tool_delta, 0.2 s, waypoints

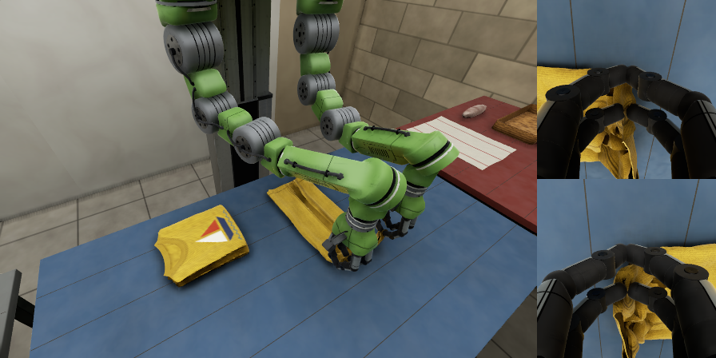R 197 538 308, 1 100 0, -55 1 84, 0, tips 19 -4 147, 18 5 147, -18 8 144, -18 -8 145. L 343 538 405, 0 100 -1, 55 -1 -83, 0, tips 18 4 146, 18 -5 148, -18 -8 144, -18 8 144. Base. Camera 612, 2 67 74, 100 -2 0

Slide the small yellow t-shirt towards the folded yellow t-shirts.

R499522480504500500500t500530480i500458467m500464475r500536475 L500479480495500500500t500471481i500543466m500535476r500466477 B500500500
